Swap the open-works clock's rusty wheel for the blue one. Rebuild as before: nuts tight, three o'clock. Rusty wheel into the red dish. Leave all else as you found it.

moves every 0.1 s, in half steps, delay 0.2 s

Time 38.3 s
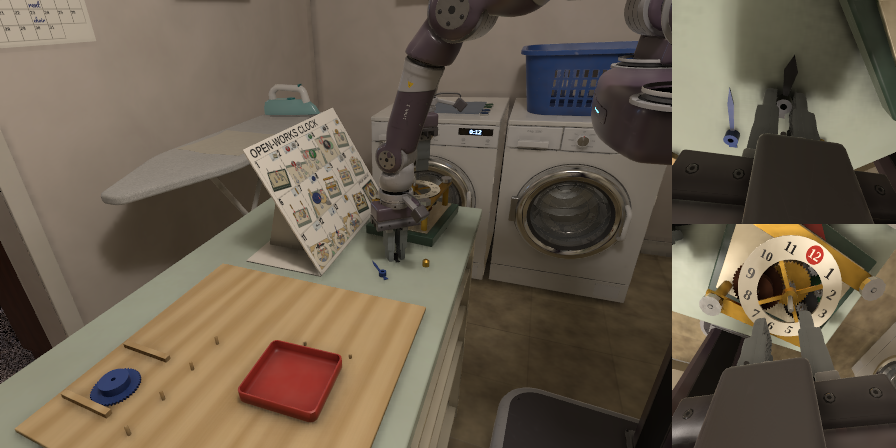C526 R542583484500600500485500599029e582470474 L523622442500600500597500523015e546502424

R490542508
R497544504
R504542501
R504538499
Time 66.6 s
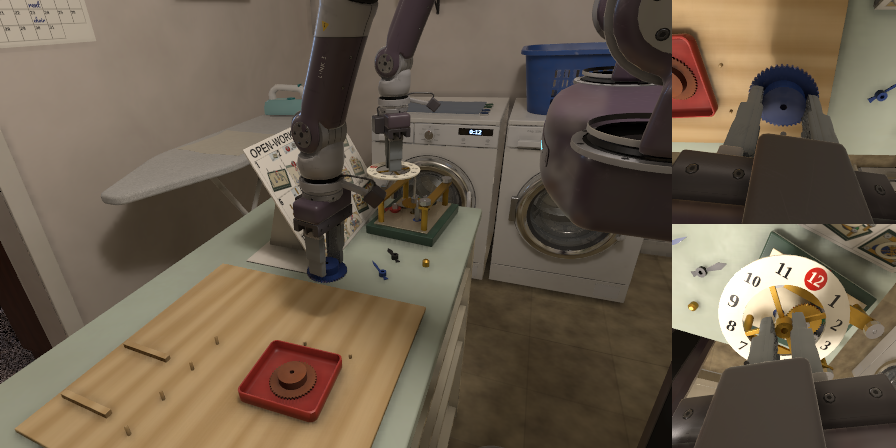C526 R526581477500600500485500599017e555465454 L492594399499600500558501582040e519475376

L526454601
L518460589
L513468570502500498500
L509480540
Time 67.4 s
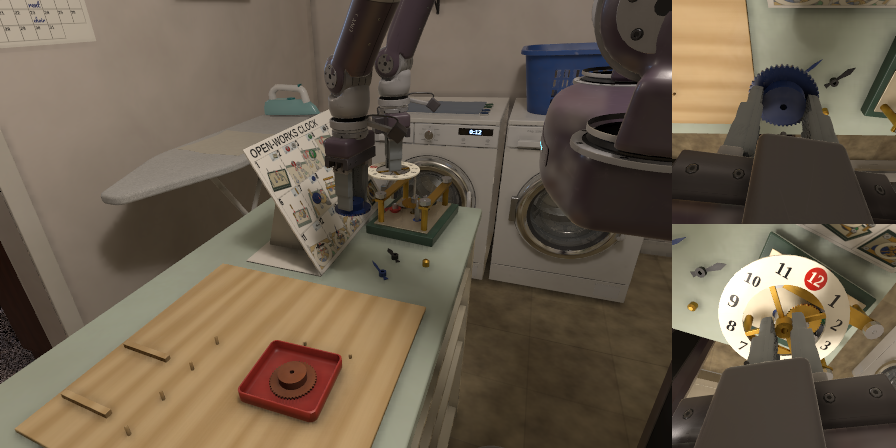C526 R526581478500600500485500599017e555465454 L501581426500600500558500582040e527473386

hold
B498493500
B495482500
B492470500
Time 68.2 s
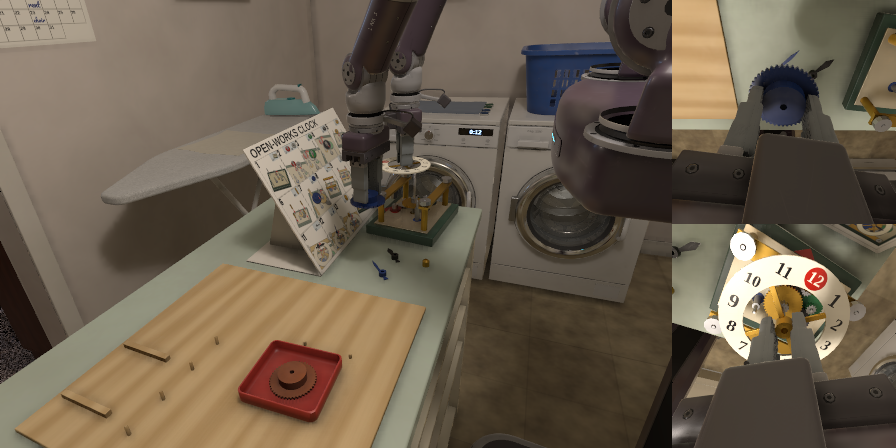C526 R538581490500600501485499599017e568465467 L513581439500600500558500582040e539473399

B483440500
B483442500
B485447499
B487453499
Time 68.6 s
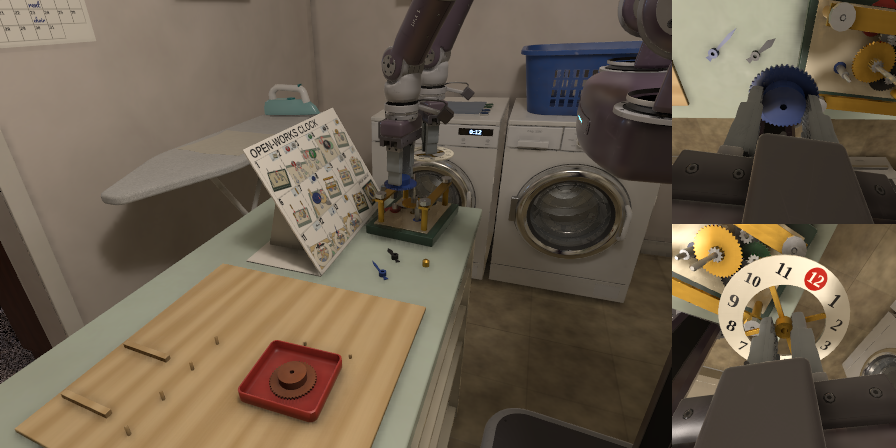C526 R557581510500600500485500599017e586465486 L532581459500600500558500582040e558473418

B490464500
B493476500
B497488500
hold
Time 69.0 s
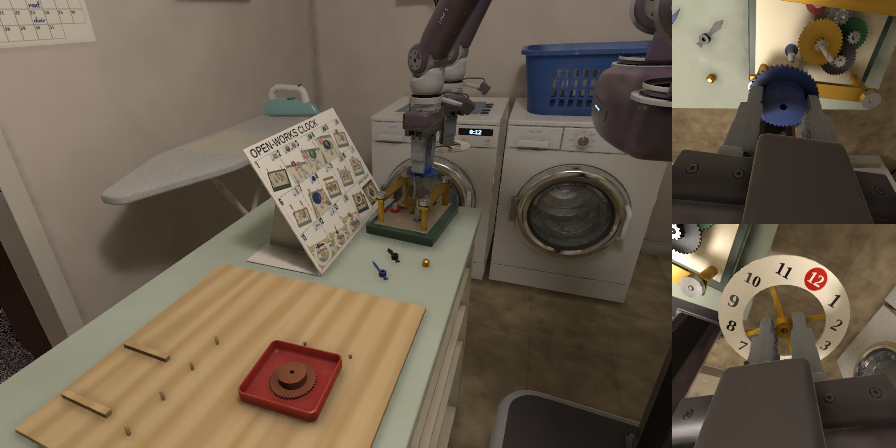C526 R570581524500600500486500599017e598465499 L545581472500600500558500581040e569473431

hold
hold
hold
hold
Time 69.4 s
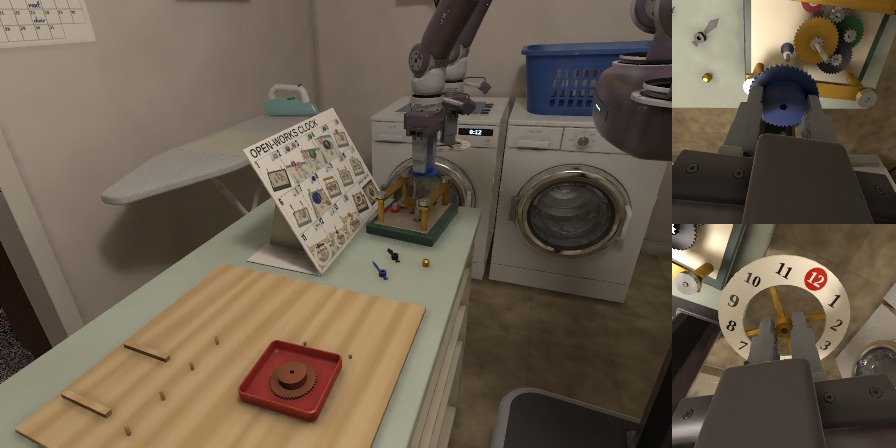C526 R569581523500600501485499599017e598465499 L543582471500600500558500582040e570473431

hold
hold
hold
L475504501502500502500
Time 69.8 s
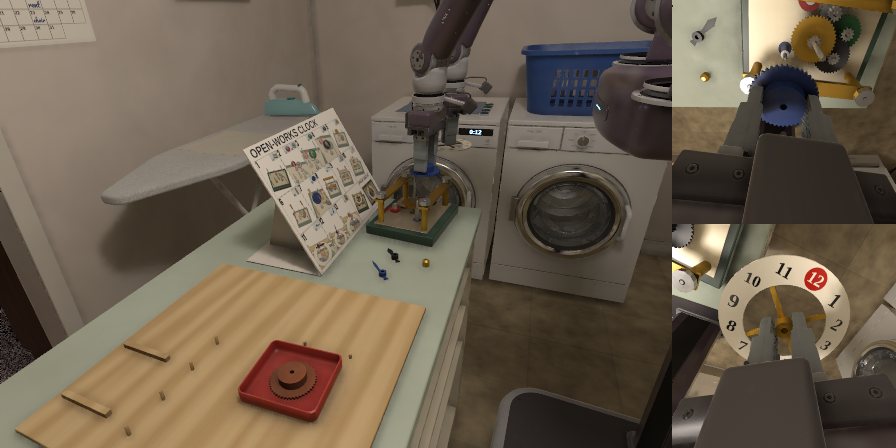C526 R570581523500600500485500599017e599465500 L544581472500600500558500581040e570473432

L455514510505500507500
L462534509510500514500
L481554503512500521500
L496560499514500521500
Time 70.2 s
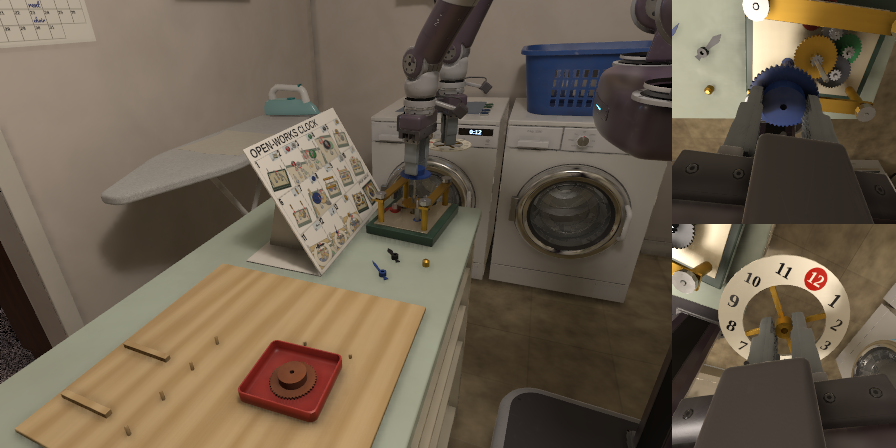C526 R569581523500600500485500599017e599465499 L537585474495600503558500582040e567477432

L504552499513500519500
L507536497
L507522497
L504510499502500500500
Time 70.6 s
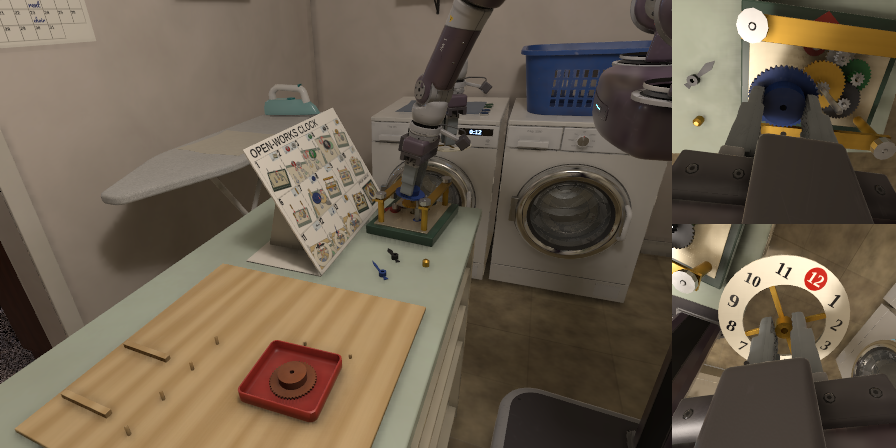C526 R569581523500600500485500599017e599465499 L537597474483598510558502582038e569484433

hold
hold
hold
L503496496
L509498498
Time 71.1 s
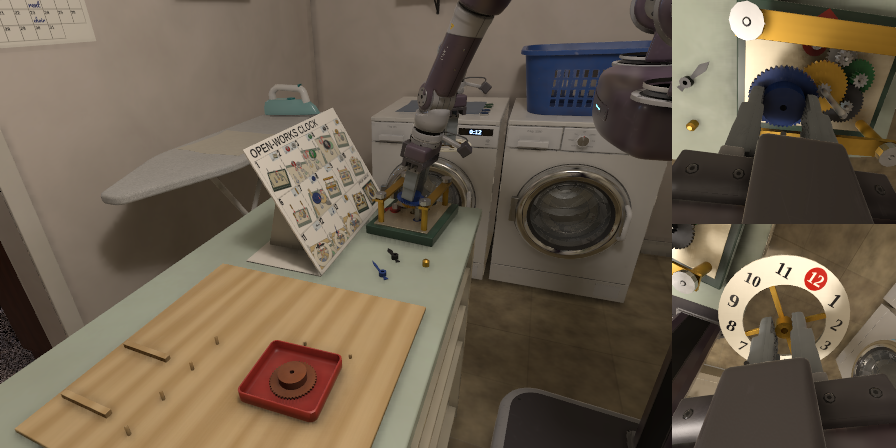C526 R569581523500600500485500599017e599465499 L537599474483598511558501582038e569485434

L513498498
L513498498498500500500
L513500498497500495500
L511500498496500491500
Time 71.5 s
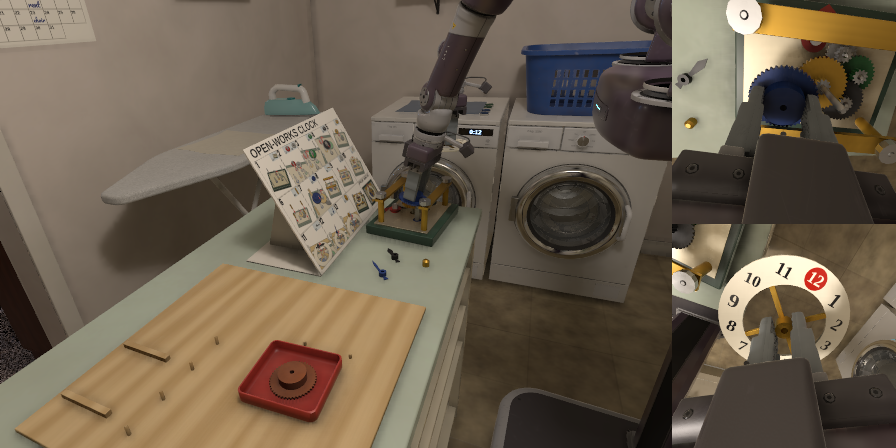C526 R569581523500600500485500599017e599465499 L539599474482598511558501582038e570485434

L509500496494500489500
L505500495492500488500
L503500496494500489500
L500502498494500489500
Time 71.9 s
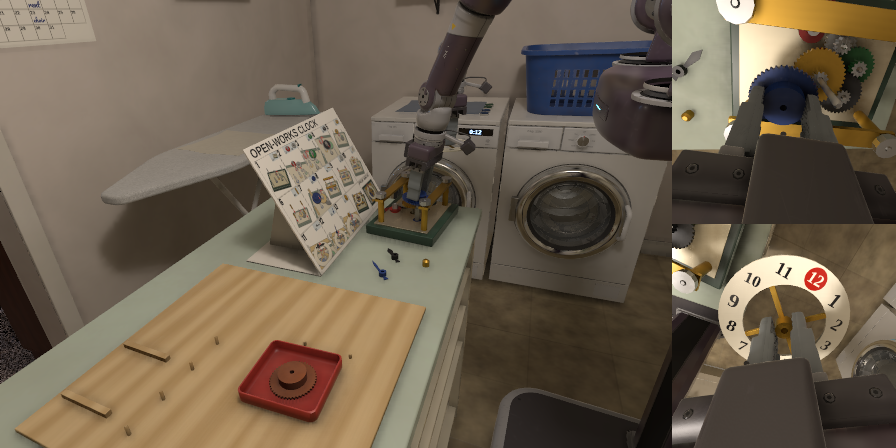C526 R569581523500600500485500599017e599465499 L541599474489599506558501582038e569486435

L500502498494500489500
L500504498494500491500
L500508498495500495500
L500508498498500498500
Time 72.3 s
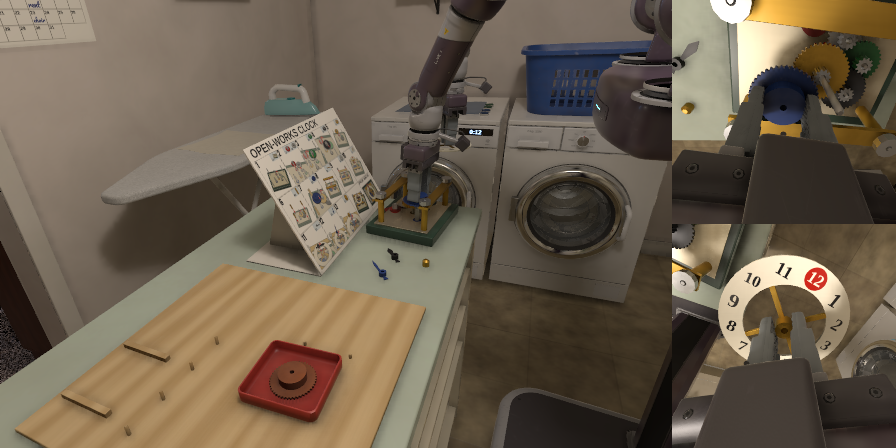C526 R569581523500600500485500599017e599465499 L541600474498600502558500582038e566489436

L501508496
L501508496
L501508496
L500508498
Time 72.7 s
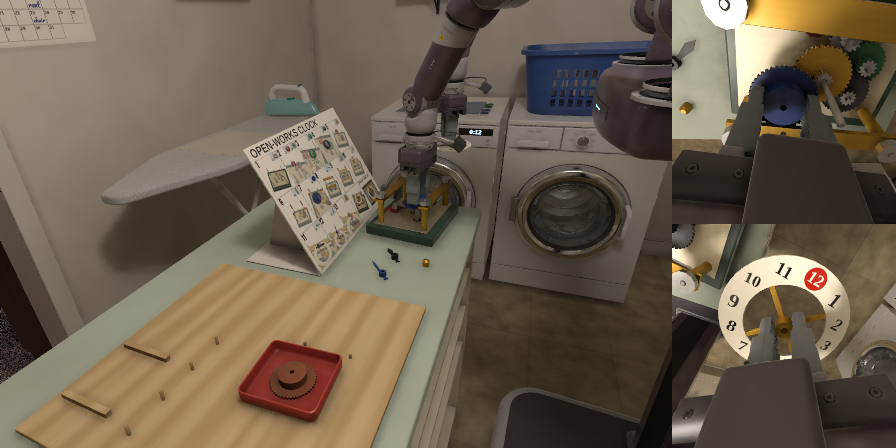C526 R569581523500600500485500599017e599465499 L541603474500600500558500582038e565492437

L500508498500500500511
L502504498
L503500496
hold
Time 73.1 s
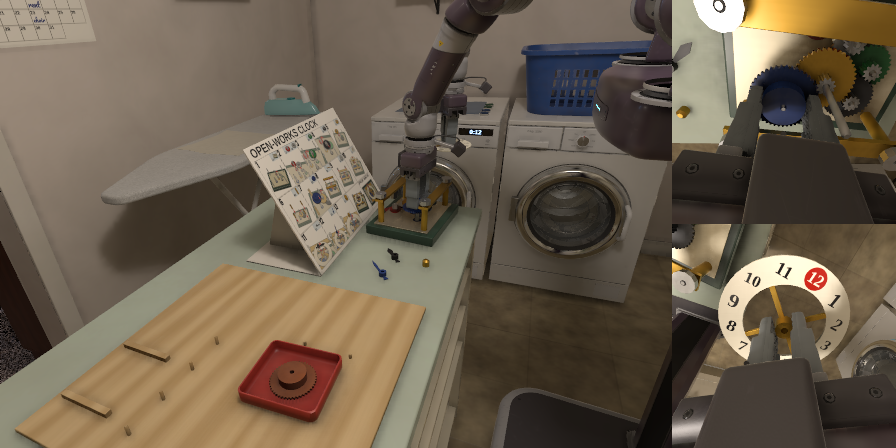C526 R569581523500600500485500599017e599465499 L541605474500600500558500582049e565493437

hold
L500470498
R499498494 L500440498
R486498477 L501420496
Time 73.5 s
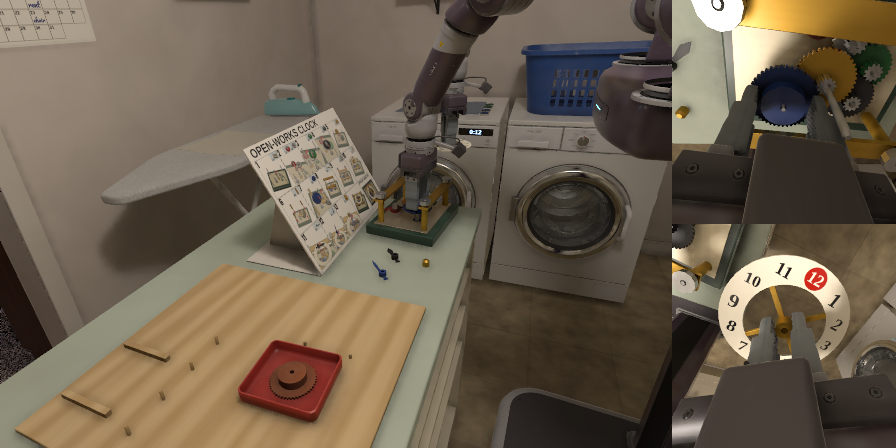C526 R569581523500600500485500599017e599465499 L541601474500600500558500582049e565492437

R471498458 L500418492500502500500
R457498439 L487438473500512500500
R445498426 L471466448498522500500
R440500421 L459490429498530500500
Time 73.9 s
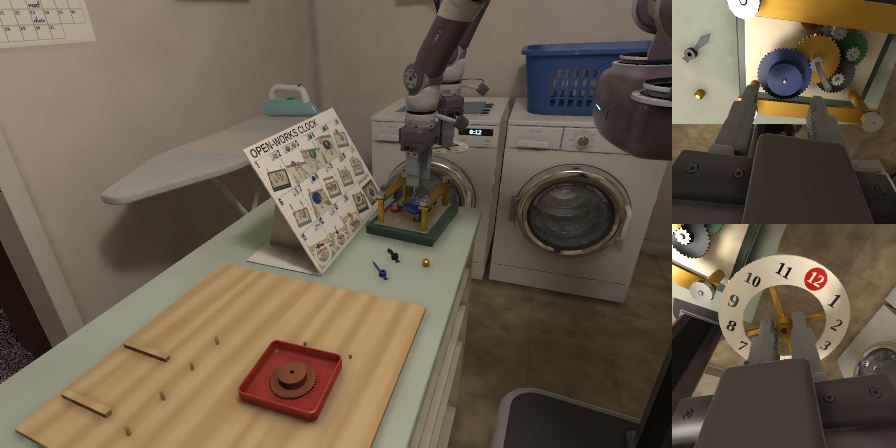C526 R564581516500600501486499599017e595466494 L540587472499600501561500579049e567478433

R440500421498498502500 L452502420498534500500
R440502419 L456512422498536500500
R442500422 L463522430500536500493
R447500427 L467544439500536502500
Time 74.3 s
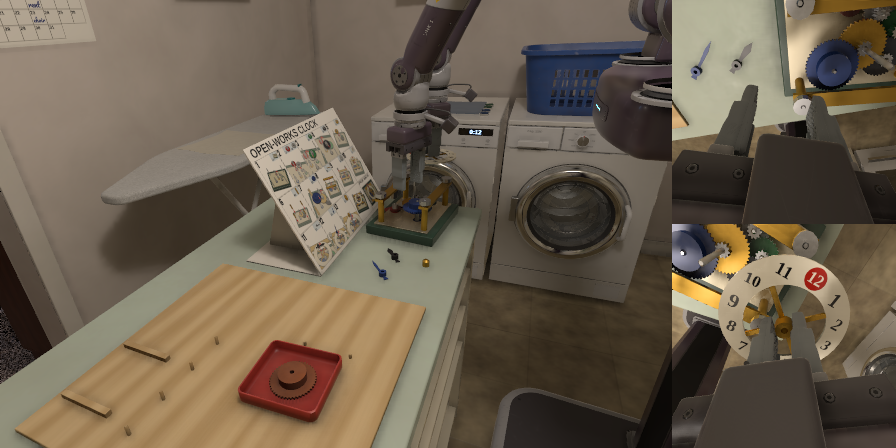C526 R550582499500600500485500599017e588468484 L530588456500600500578500562049e560475425

R455502438 L473564448498534502483
R469510457500498500500 L483584462498534502500
R484516479 L489594473500534502494
R495512493 L494588480500530502500
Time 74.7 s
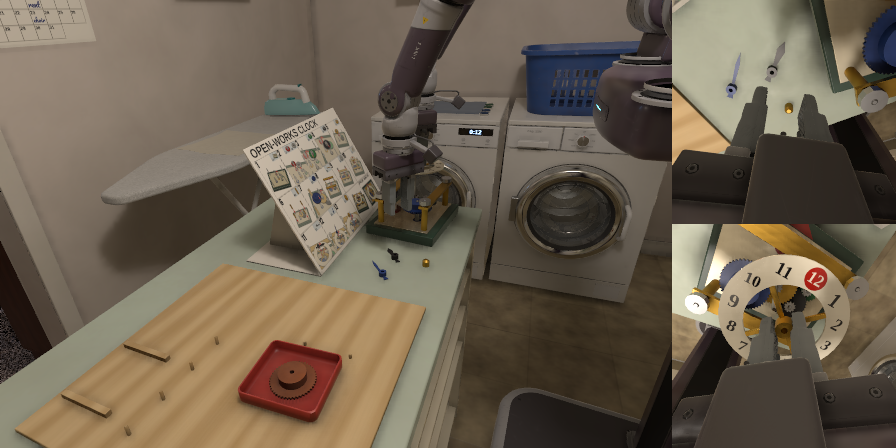C526 R541583486501600501484499599017e583472475 L524601445500600500592500540032e553485421

L497570485500522502500
L500540492500514502500
hold
L502498500
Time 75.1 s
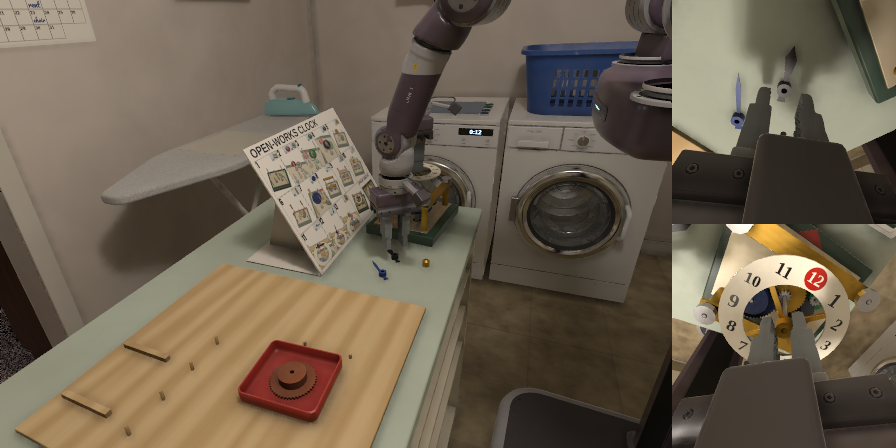C526 R540585485500600500484500599017e582474475 L523616442500600500597500523026e550497421

hold
hold
hold
R502498500
L502498500
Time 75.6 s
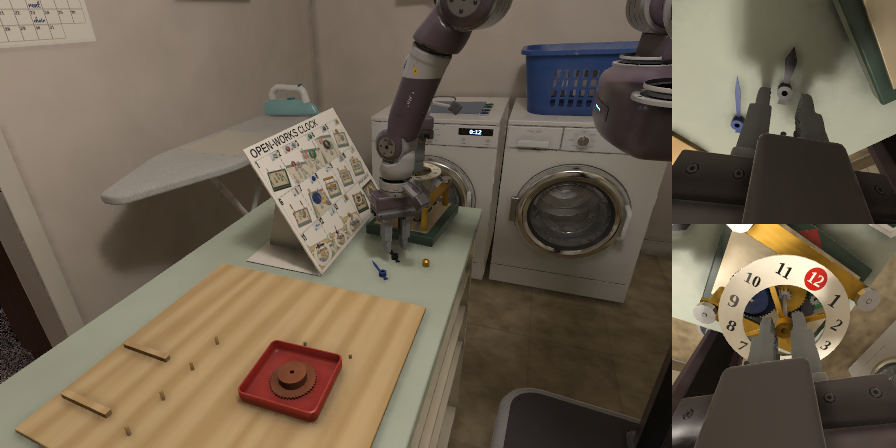C526 R540585485500600500484500599017e582474475 L523616442500600500597500523026e550498421

R504498501
hold
R502498500
hold
R502500500 L502500498
R502504500 L502506498
R502508500 L502508500
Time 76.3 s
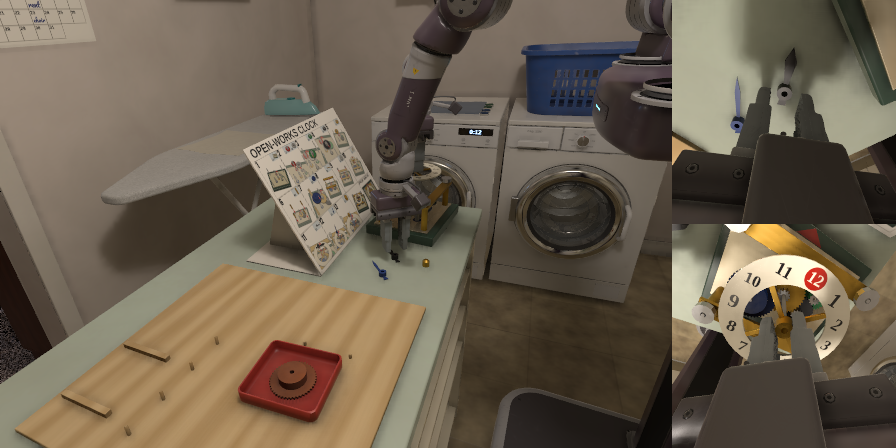C526 R540585485500600500484500599017e582474475 L523616442500600500597500523026e550498421

R502508498500502502500 L502510500
R502508498 L502510498
R502510500500500500500 L502508498
R502510500 L502508500
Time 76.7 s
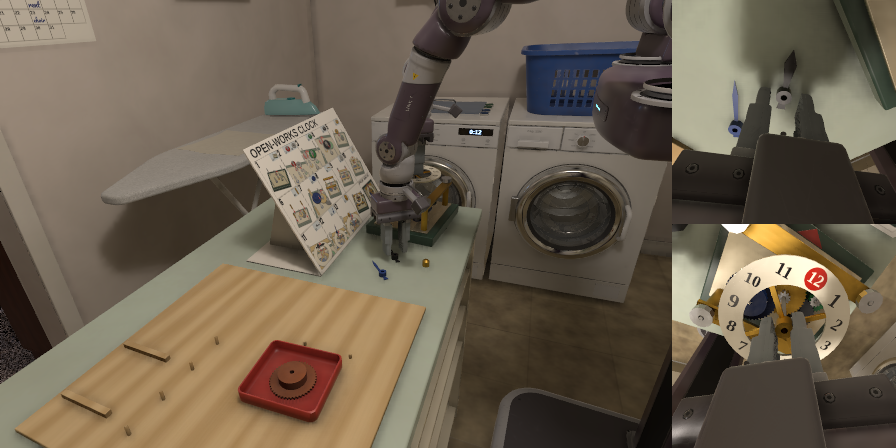C526 R540587485500600500485500599017e581475475 L523619442500600500597500523026e550500421

R502510500 L502510500
R502510500 L502510498
R502508500 L502508498
R502508500 L502506500
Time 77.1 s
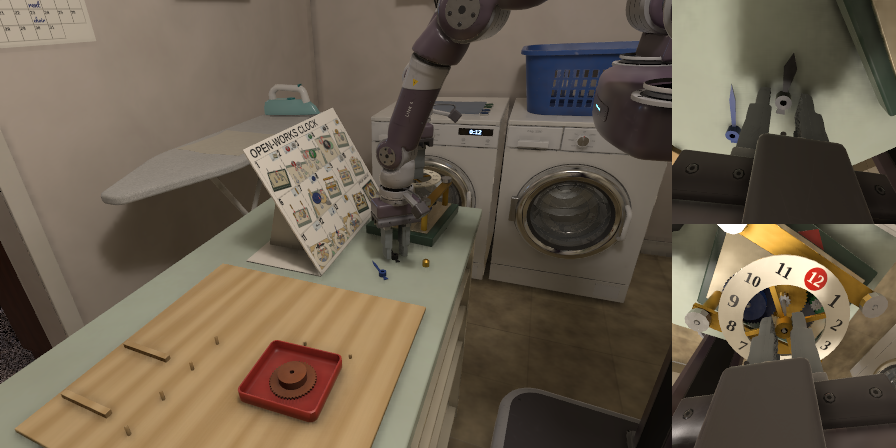C526 R540590485500600500484500599017e580477476 L523621442500600500597500523026e549502421

R502510500
R502510500
R502508498
R502508498 L502498498502500500473
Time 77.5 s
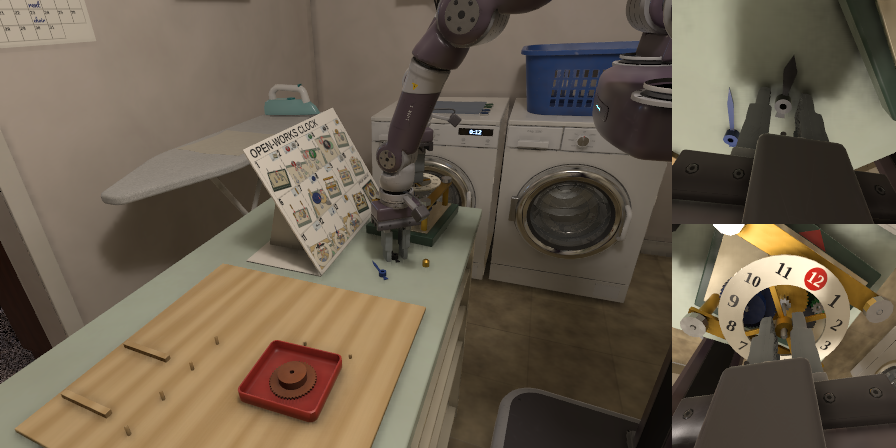C526 R540593485500600500484500599017e580479476 L523622442500600500597500523026e549503421

R502510500
R502510500
R502508500
R502508500
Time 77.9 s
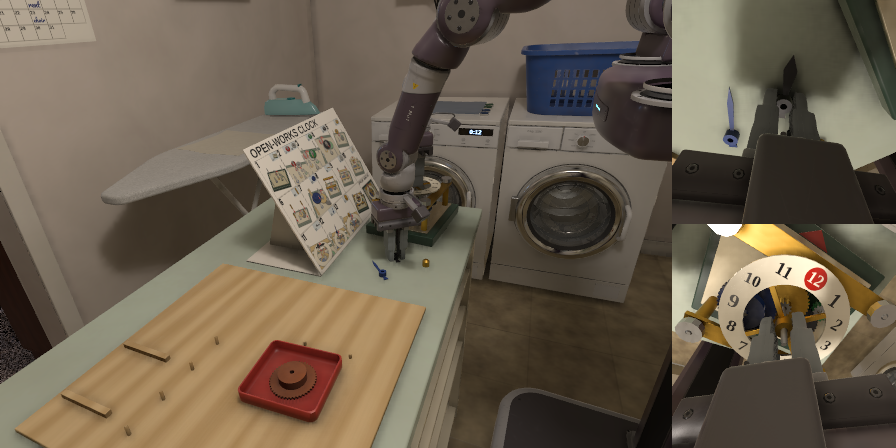C526 R540595485500600500484500599017e579481476 L523622442500600501597500523015e549503421

R502510498
R502508498500500500512
hold
hold
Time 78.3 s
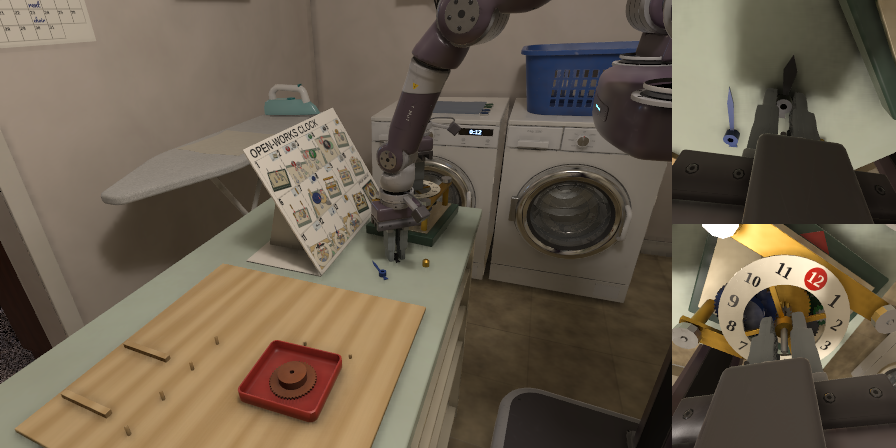C526 R540597485500600500484500599029e579483476 L523622442500600501597500523015e549503421

R502498500
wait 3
R502468498 L502472500
R504438501 L504442503500504500500
R517426516 L506416509498516500500
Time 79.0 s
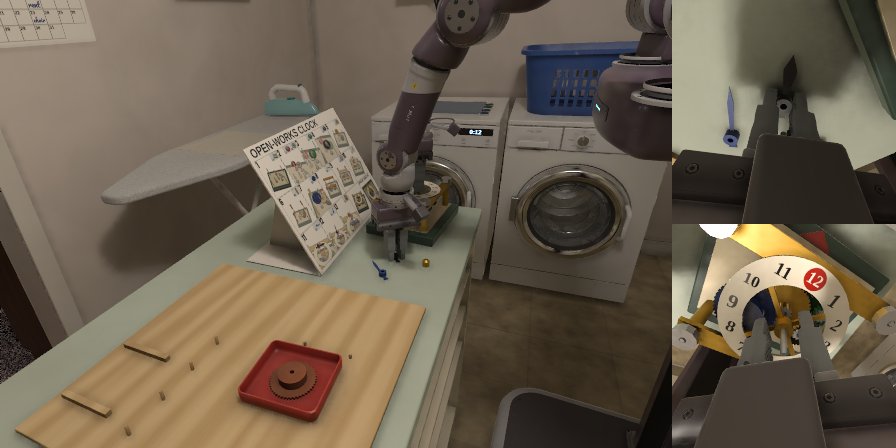C526 R540595486500600500484500599029e579481476 L523620442499600501597500523015e549501421

R536432535500500500509 L510406514498528500500
R556448558 L510402520498534498500
R570468572500500500507 L513408527498534498500
R576478580 L517420538498534500500
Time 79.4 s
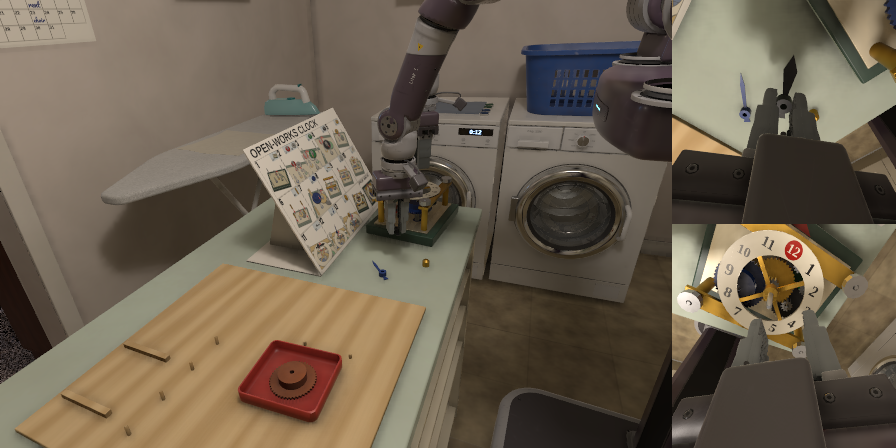C526 R547581492499600500484500599038e586468480 L524601445500600501600500506015e553485421

R578478582500500498506 L523434551500534500500
R578478580 L530456567500534500500
R576476580500500498506 L538472581500534500500
R576478580 L540484589500534500500
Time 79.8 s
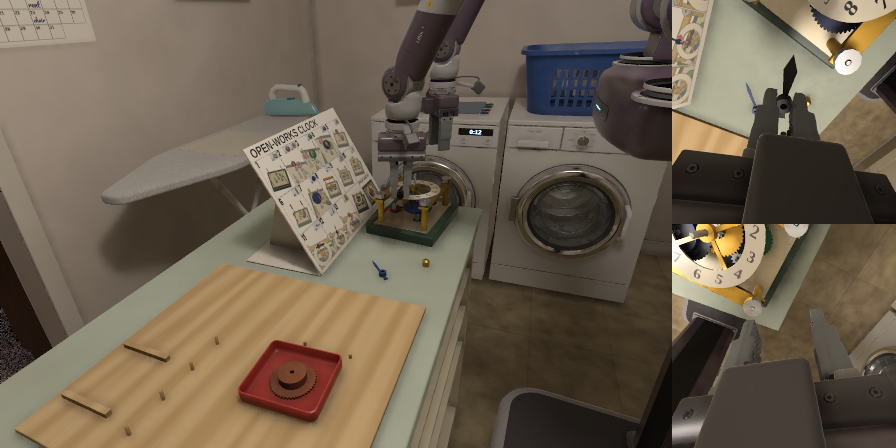C526 R563577510499600499484501599050e596462491 L529587456500600500598500481015e559476425

R576478580502500498504 L542490591500534498500
R566482568 L540494587500530498500
R553484553 L538496581502526500500
R531490530 L526504556502520500500
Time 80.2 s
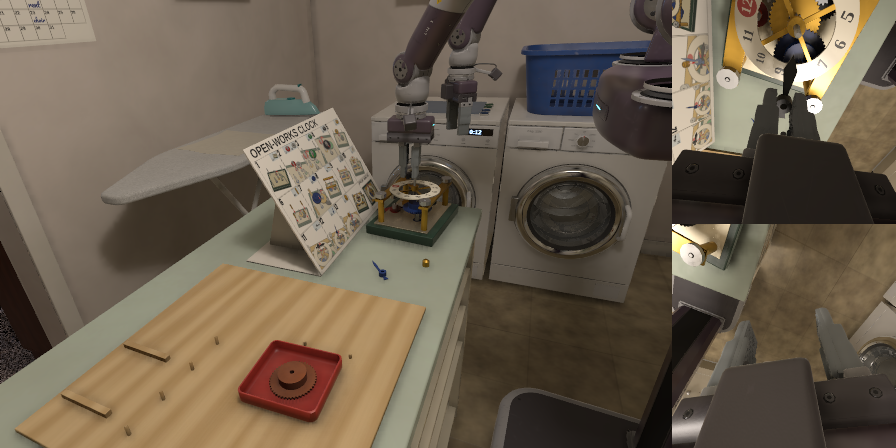C526 R578573526499600499484500599060e606458500 L537585476500600499591499458015e566480434

R511496508 L515512529502512500500
L506510511
R501498496
hold
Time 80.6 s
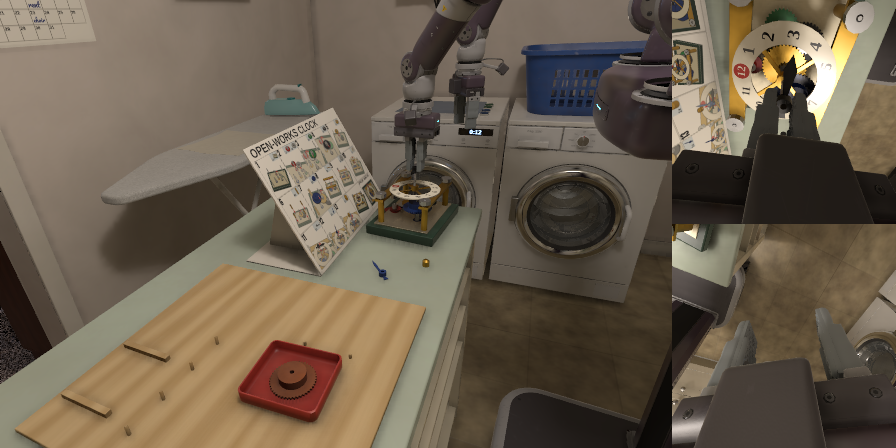C526 R582572530500600500484500599060e609457502 L541587485500600500586500448015e568484439

hold
hold
hold
R499498496 L499498496
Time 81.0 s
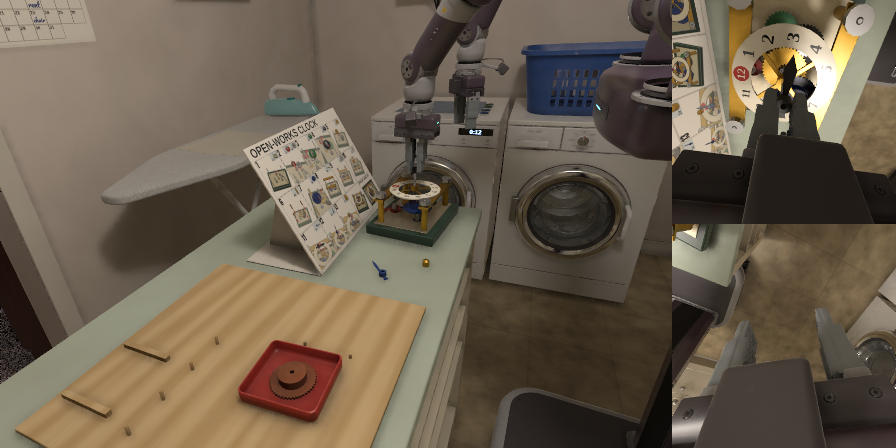C526 R582572530500600500484500599060e609457502 L541587485500600500586500449015e568484439

L499498494
hold
hold
hold
L500502498
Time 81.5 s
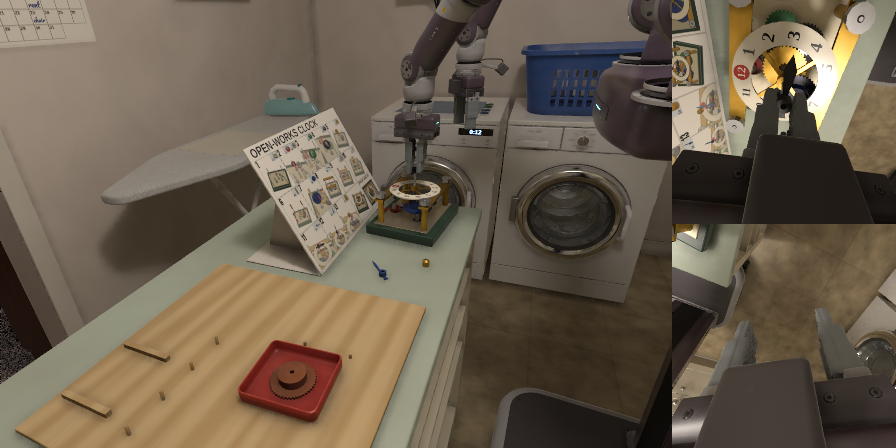C526 R582572530500600500484500599060e609457502 L541587484500600500586500449015e568484439

L500506498
L501508496
L501508496
L502508498
L503508496500500498500
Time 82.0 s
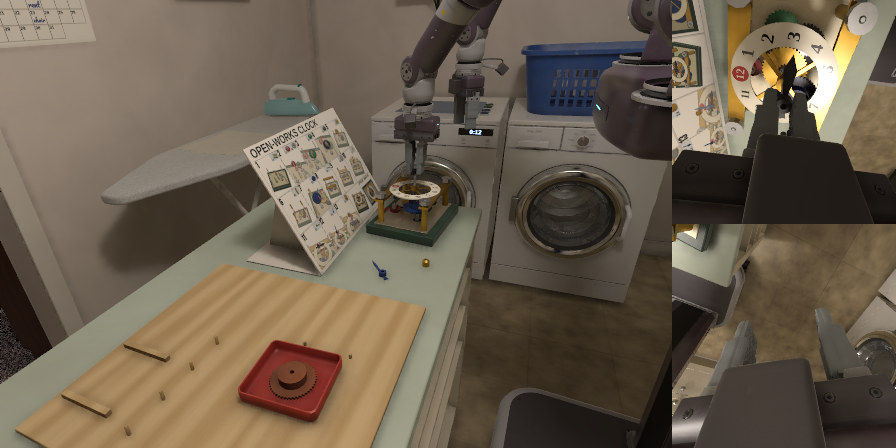C526 R582572530500600500484500599060e609457502 L541589484500600500586500449015e568485439

L503510496
L501512496
L503514496
L503512496
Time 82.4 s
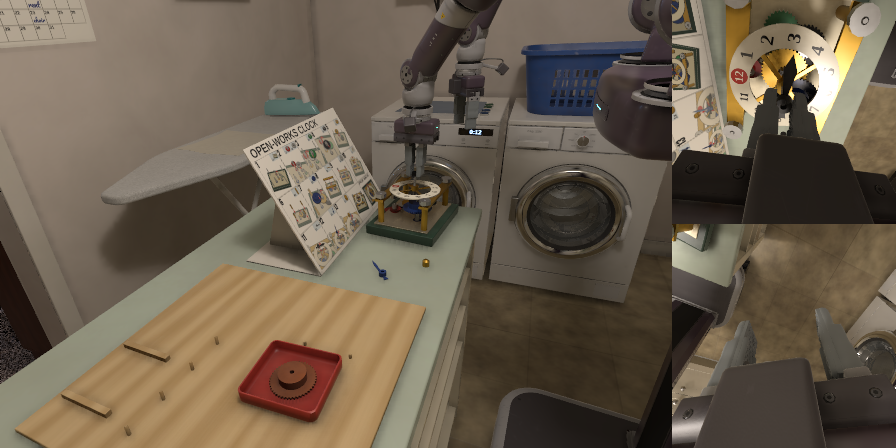C526 R582572530500600500484500599060e609457502 L541590484500600500586500449015e568487439

L503512496
L503512496
L503512496
L503512496
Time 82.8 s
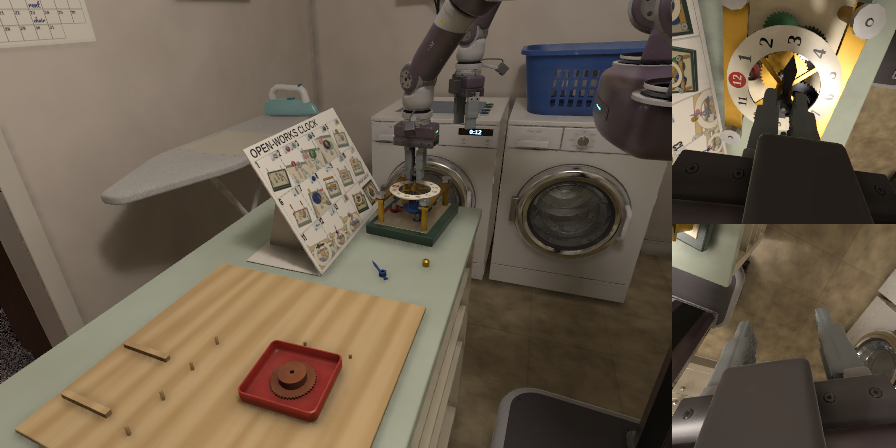C526 R582572530500600500484500599060e609457502 L541592484500600500586500449015e567489440

L503512496
L503512496
L503512496
L503512496
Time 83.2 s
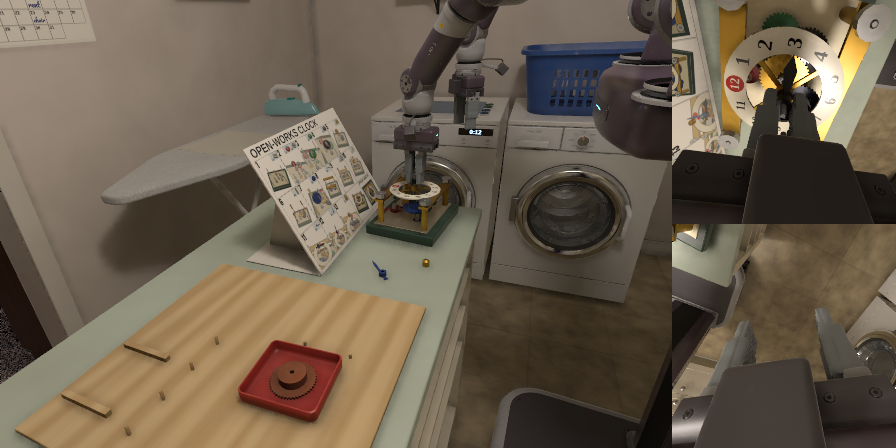C526 R582572530500600500484500599060e609457502 L541595484500600500586500449015e567490440

L503510496
L503504496
L503504496500500500512
hold
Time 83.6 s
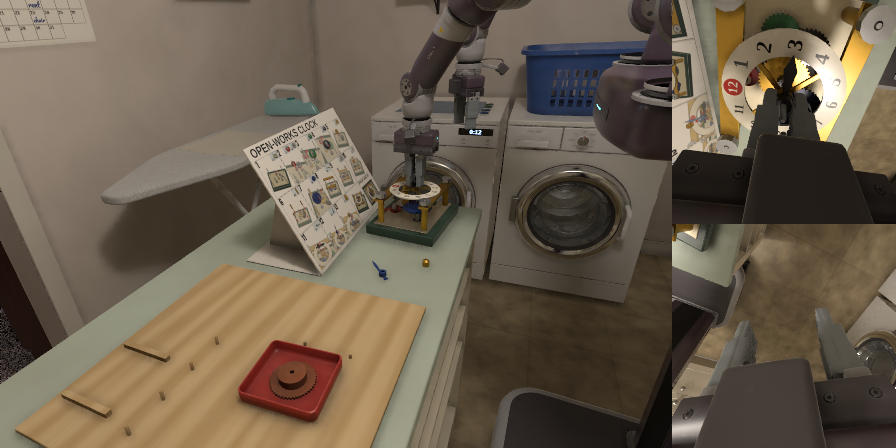C526 R582572530500600500484500599060e609457502 L541596484500600500586500449015e567491440

hold
hold
hold
hold
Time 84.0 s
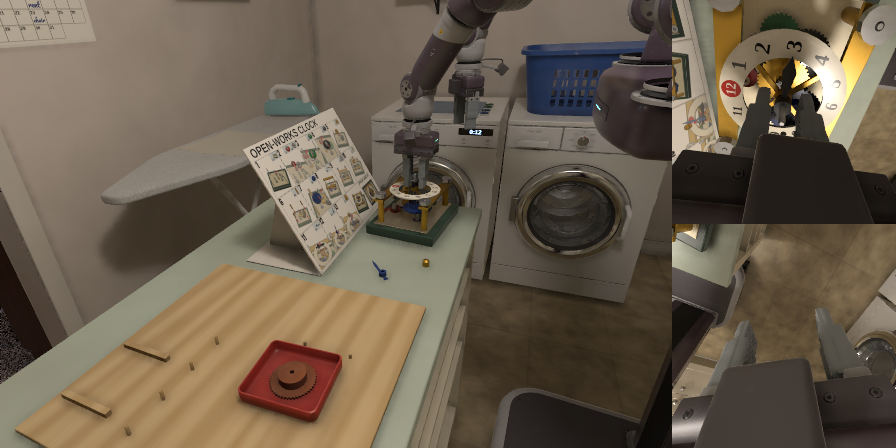C526 R582572530500600500484500599060e609457502 L541597484500600500586500449027e567492440

hold
L500470498
L497444493
L487442471500494500500
L476460443500488500500
